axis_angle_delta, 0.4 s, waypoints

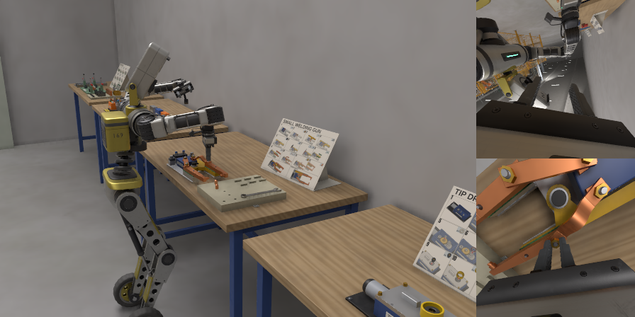R 390 -50 940, 0 0 -100, 19 98 0, 16. L 354 216 1244, -20 -98 -6, 88 -21 43, 56. Base. Camera -375 -2223 1664, 38 88 -30, 92 -39 0

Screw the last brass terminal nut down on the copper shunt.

right position: 0.0 0.0 0.0; rotation: 0.00 0.00 -1.00 49.8; gripper: 0.0
left position: 0.0 0.0 -0.1; rotation: 0.72 0.67 0.21 0.1
base: 0.0 0.0 0.0
